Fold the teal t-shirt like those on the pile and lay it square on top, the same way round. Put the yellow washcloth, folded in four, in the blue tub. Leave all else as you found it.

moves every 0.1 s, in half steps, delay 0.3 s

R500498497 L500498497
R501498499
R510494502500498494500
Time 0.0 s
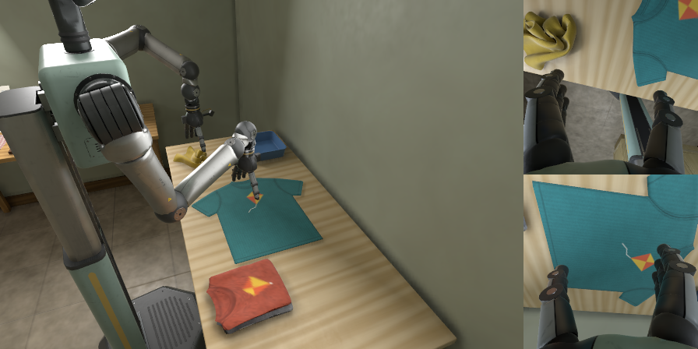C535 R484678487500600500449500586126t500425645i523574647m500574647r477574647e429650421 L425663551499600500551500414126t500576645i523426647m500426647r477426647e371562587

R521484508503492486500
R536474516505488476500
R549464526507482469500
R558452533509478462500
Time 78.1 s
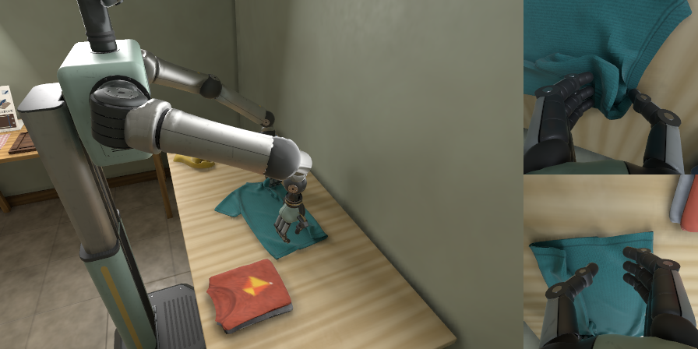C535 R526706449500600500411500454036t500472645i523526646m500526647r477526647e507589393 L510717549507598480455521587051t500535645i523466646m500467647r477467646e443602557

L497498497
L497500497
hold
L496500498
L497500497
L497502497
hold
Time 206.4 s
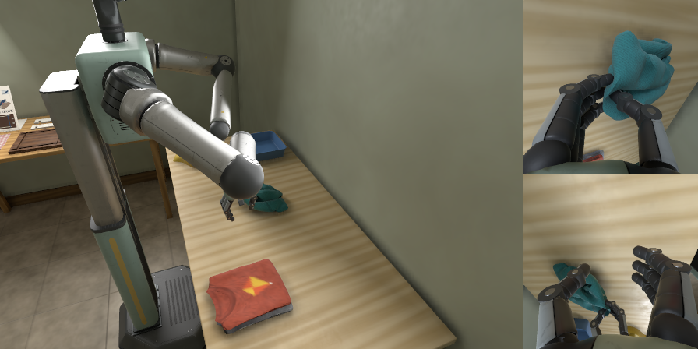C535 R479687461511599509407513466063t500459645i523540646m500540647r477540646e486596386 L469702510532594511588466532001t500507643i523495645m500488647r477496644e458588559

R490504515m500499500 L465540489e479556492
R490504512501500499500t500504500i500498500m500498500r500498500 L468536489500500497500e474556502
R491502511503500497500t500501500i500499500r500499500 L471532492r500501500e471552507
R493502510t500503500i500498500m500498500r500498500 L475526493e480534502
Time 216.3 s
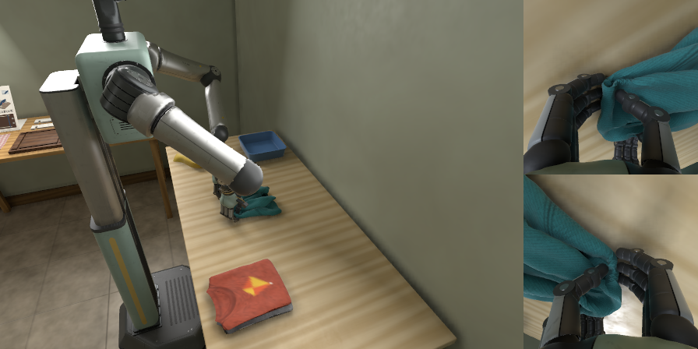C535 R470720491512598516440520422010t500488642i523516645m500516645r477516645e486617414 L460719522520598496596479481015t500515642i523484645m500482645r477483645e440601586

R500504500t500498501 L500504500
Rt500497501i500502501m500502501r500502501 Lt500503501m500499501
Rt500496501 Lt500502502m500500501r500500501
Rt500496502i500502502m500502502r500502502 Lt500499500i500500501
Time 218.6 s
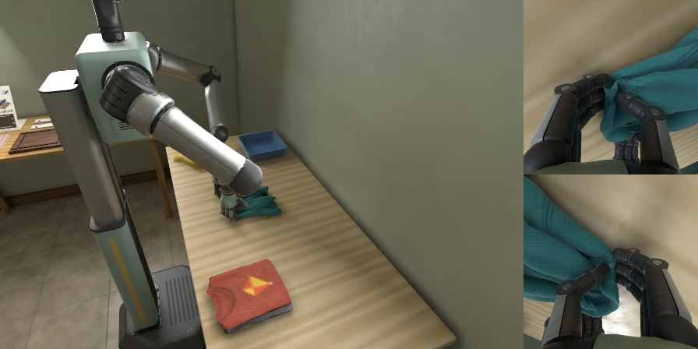C535 R471720491512598516440520422002t500492642i523511645m500511645r477510645e486617414 L460719522520598496596479481006t500511642i523490645m500486646r477490645e440602586

Rt500503499m500497499
Rt500503500m500497500
Rt500502500i500500501m500498500
Rt500504499i500499500m500496500r500499500 L499504501m500506499r500502500
Rt500506497i500498499m500495499r500498499
Rt500507497i500497499r500497499 Lt500493498
Lm500506498
Li500502499r500502499
Lt500492497
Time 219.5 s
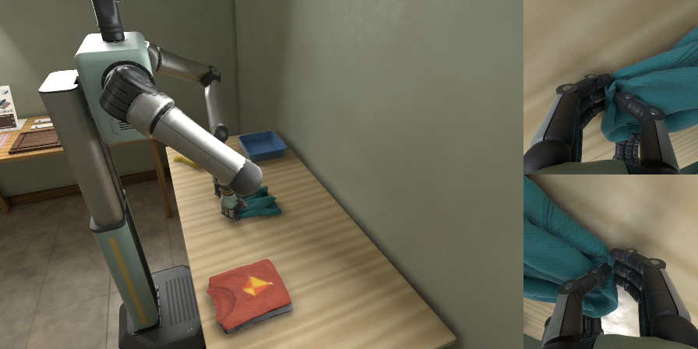C535 R470720491512598516441521422000t500493642i523507644m500511645r477506644e486617414 L460719522520598496596479481004t500509643i523492645m500487646r477492645e440601586

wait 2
R500490500501506501500 L493492501500496500500
R500476500501512501500 L493478501499490501500
R500458500501516501500m500494498 L493458501497484503500m500507498
R501444499501522501500t500506498i500499500 L494444500497480503500i500502500r500502500
R503438497501526504500r500499500 L499440501497478503500
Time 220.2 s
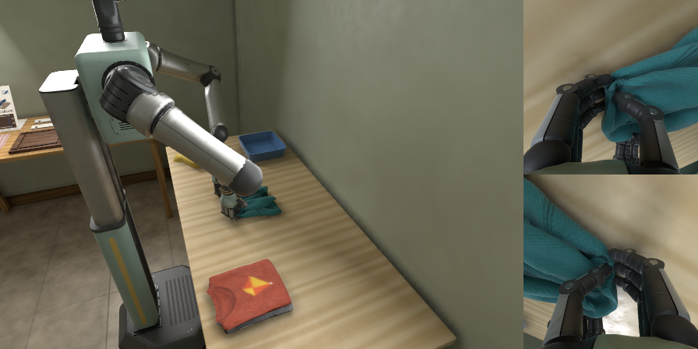C535 R471718491512598516437520425000t500494642i523507644m500511646r477506644e486616413 L460717522520598496597479484004t500508642i523492644m500487646r477492645e440601587

R504438499500526506500m500493498 L501440504496474504500
R507440499498526507500t500506497i500499500 L505440506496474504500t500493497r500502499
R510440502498526507500i500499500r500499500e519474515 L507440507497474506500i500502499m500508497e510468510
R510440502500524506500t500506497m500492497e529456520 L508442506497476506500r500502499e511464509
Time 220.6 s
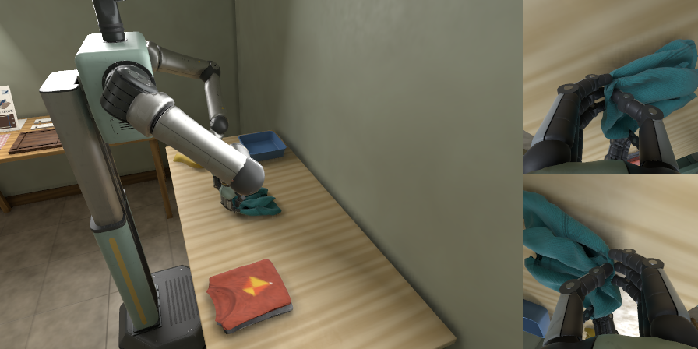C535 R471705491512598515424519437000t500495642i523506644m500512646r477506644e488614412 L459705523518598496598482501003t500508642i523493645m500486647r477492645e439596590

R510440502500522506500i500499500r500499500e537438526 L510442505497478506500e508462509
R511442503498518507500r500499500e539428527 L511442506497482506500
R513442505497516508500e536424527 L511442506498486507500
R513442505497514508500e532420525 L512442508497486508500
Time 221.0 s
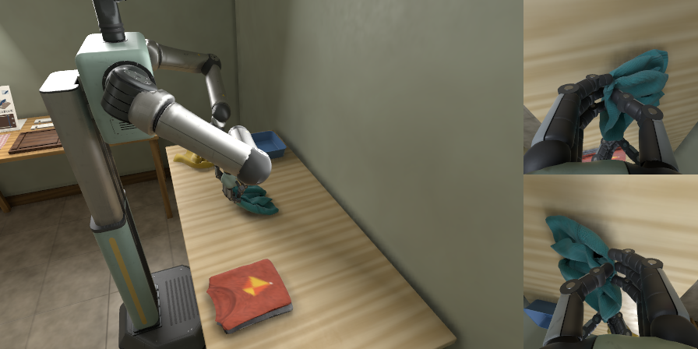C535 R474692491510599513413515452000t500495642i523505644m500512647r477505644e494605416 L462692524515599497597485520003t500507642i523494644m500486647r477493645e441589592

R514440503495514507500e529416522 L514440506497486508500
R513440502497512506500r500499500e522416518 L511442506497488506500
R511440503498510507500e516412515 L508442503497492506500
R508440503498506507500e512414513 L506442503500496506500e503456503
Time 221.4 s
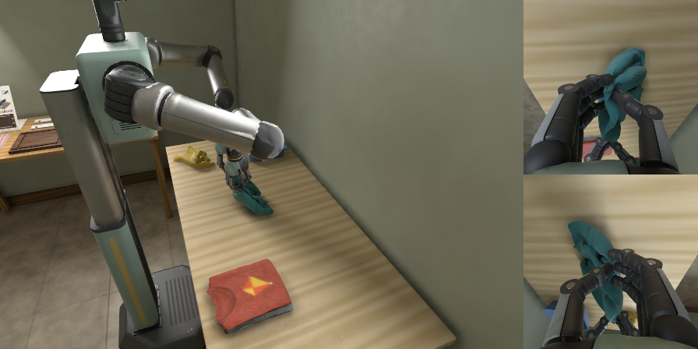C535 R477680492506599510408510462000t500495642i523505644m500512647r477505644e501587421 L465680526510599496595491530003t500507642i523494644m500486647r477493645e441580594

R506438503497500506500e507428507 L508440503500498506500e509434498
R504438502497498506500e503448500 L507440502498500504500e503438503
R504440502497500506500e500444497 L504440502498500504500e498450504
R504446502498500504500e497440500 L503444503497500506500e496450501
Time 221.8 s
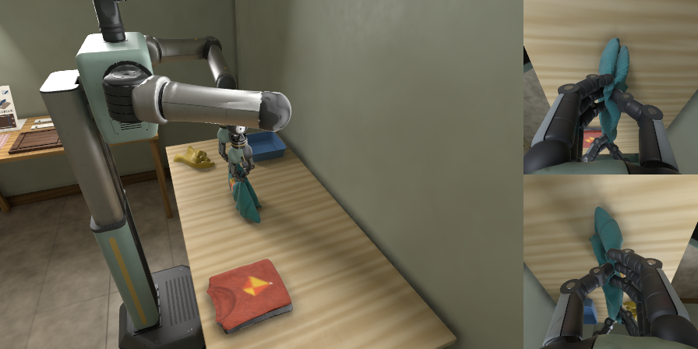C535 R480667492503600508406505466000t500495642i523505644m500512647r477504644e503570423 L467667527507600495594495535003t500507642i523494644m500486647r477493645e442570595

R503450500498500504500e497450497 L503450503498500504500e496444498
R500460500 L501460501500500503500e497456497
R500472500500500503500 L499472499500500503500
R500484500 L499486499
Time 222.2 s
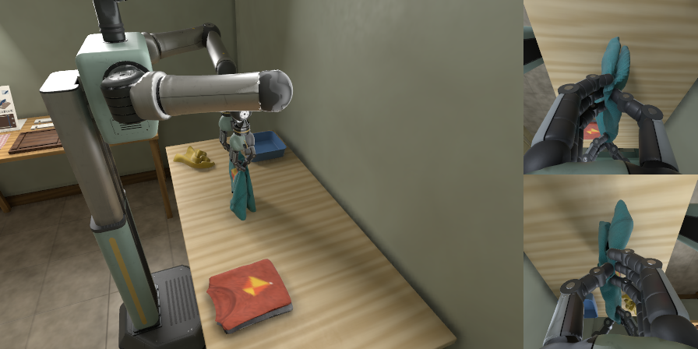C535 R481655493499600507406502466000t500495642i523505644m500512647r477504644e503558422 L468655528504600494594499535003t500507642i523494644m500486647r477493645e441558596

hold
R497500500
hold
hold
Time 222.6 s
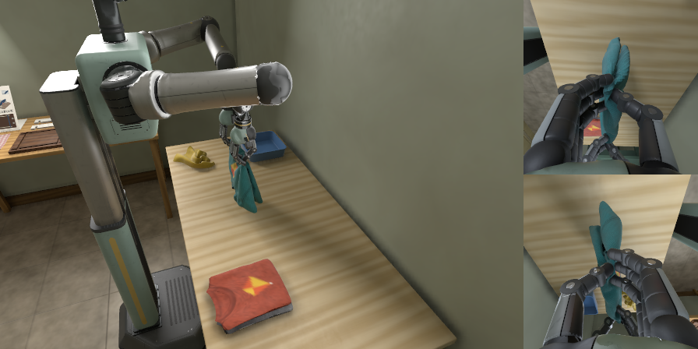C535 R481651493498600507406500466000t500495642i523505644m500512647r477504644e502556422 L468652528502600494594500535003t500507642i523494644m500486647r477493645e441554595

hold
hold
R496500498
hold
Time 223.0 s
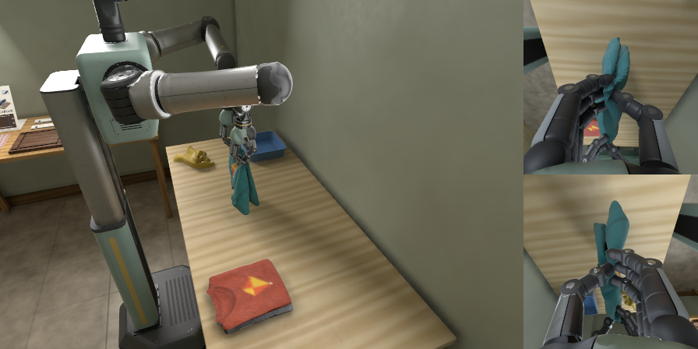C535 R481651493498600507406500466000t500495642i523505644m500512647r477504644e503556422 L468652528502600494594500535003t500507642i523494644m500486647r477493645e441554595

hold
hold
hold
hold
